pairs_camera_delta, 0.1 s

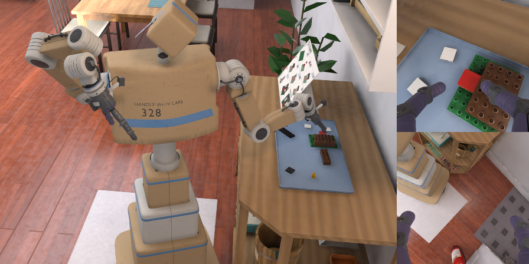R -231 -11 1371, 37 72 59, 58 31 -75, 126, tips 0 -74 146, 0 74 147. L 583 -26 2186, 51 48 71, 43 58 -70, 47, tips 0 32 146, 0 -31 147. Base. Camera 2058, 2 -82 -57

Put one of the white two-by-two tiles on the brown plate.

R: position x=+0 y=+0 z=+0 | L: position x=-6 y=-5 z=+16 rotation rx=+2.1 ry=-6.4 rz=-7.4 grip=+1 thumb thumb_x=+0 thumb_y=+0 thumb_z=+0 index index_x=+0 index_y=+0 index_z=+0 | base forward=+0 left=+0 turn_left=+0.0
